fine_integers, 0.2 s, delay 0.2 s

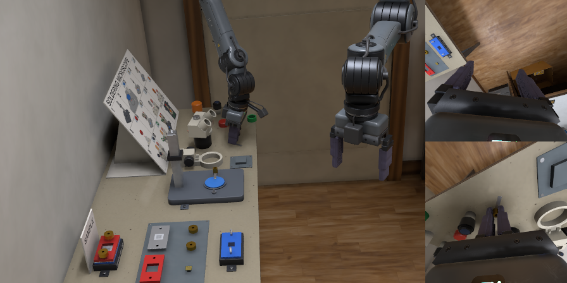R 98 -268 18, 7 -20 -98, 94 35 0, 12. L 479 360 314, 0 0 -100, 0 100 0, 94. Base. Camera 1498 827 1027, -66 -56 -49, -60 79 -10
9793,-26751,1767,16906,24367,-1835,1198,47939,35963,31360,2,31414,-3,9400,0,0,0

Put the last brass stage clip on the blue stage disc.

11611,-25941,5618,15207,25390,-1647,0,47907,35957,31333,2,31411,4,9400,-5,-16,6
